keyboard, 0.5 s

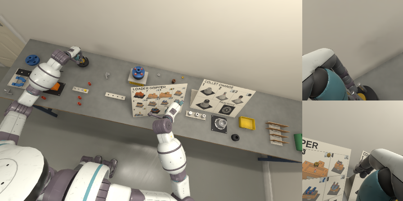R 254 923 291, 23 94 26, 63 -35 69, 119, tips 21 -14 152, 30 130 154, 6 130 155. L -480 1041 750, -1 99 17, -12 17 -98, 0, tips 22 -44 153, 25 -69 155, 9 -56 79. Base. Camera 1169, 10 93 35, 99 -11 0

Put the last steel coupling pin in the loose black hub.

L> f11 w1 thumb 1 0 1
